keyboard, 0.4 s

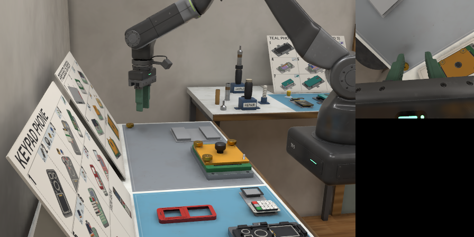R -108 331 1310, 0 100 -1, -36 -1 -93, 38. Base. Camera 424, 0 27 96, 100 -2 0

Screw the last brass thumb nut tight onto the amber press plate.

> a43 f28 w52 q26
